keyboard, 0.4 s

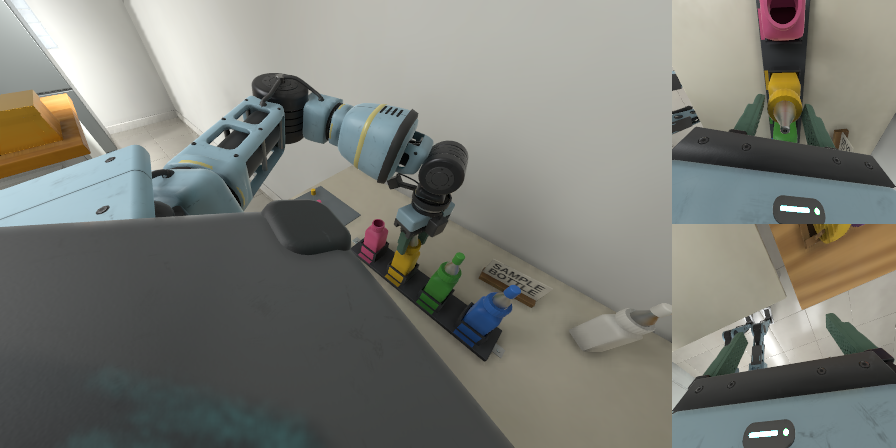R 413 309 -252, 1 100 0, 52 -1 -85, 110. L 180 418 332, -1 100 1, 88 0 48, 52. Base. Head 58 47. Camera 560, 0 73 69, 100 0 0

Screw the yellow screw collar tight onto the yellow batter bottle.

L> q48
